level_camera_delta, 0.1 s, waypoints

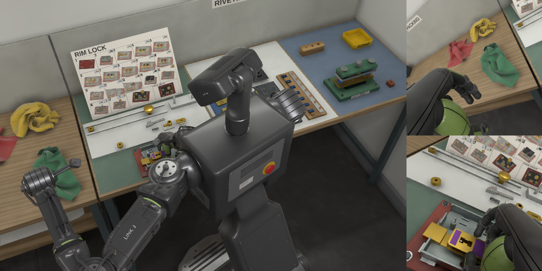R -196 1315 1021, -30 95 -11, -37 -1 93, 15, tips 17 26 107, 18 66 109, 6 45 63, -10 42 56, -22 42 51. L -481 1069 692, 0 100 1, 60 0 -80, 36, tips 15 -21 125, 24 -72 126, 6 -72 126, -10 -40 66, -22 -39 60. Base. Camera 2169, -2 76 65, 100 2 0

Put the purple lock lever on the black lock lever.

R500502500500500500485t500507497i501492496m500500500r500499501l501499501 L500500500501501500501i500500500m500500500r500500500l500500500 B501499500
